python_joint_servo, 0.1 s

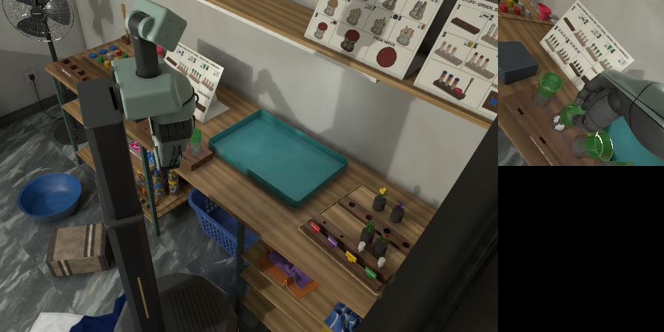R joints -88 29 95 -25 -94 36, 174 637 168, 0 1 -100, 72 70 1, 23, tips 20 35 148, 31 76 149, 8 77 150, -14 51 67. Torso joints 663. Base. Camera -116 -1086 1400, 28 68 -68, 93 -36 3
arm.servo_j([-1.536, 0.505, 1.650, -0.435, -1.640, 0.620])
arm.gripper.move(0.023)
arm.move_thumb(0.020, 0.035, 0.148)
arm.move_index(0.031, 0.076, 0.149)
arm.move_middle(0.008, 0.077, 0.150)
arm.move_ring(-0.014, 0.051, 0.067)
torso.move(0.663)
base.move(0.000, 0.000, 0.000)

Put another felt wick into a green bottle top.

arm.servo_j([-1.536, 0.505, 1.656, -0.439, -1.649, 0.624])
arm.gripper.move(0.025)
arm.move_thumb(0.020, 0.033, 0.148)
arm.move_index(0.031, 0.078, 0.149)
arm.move_ring(-0.014, 0.051, 0.068)
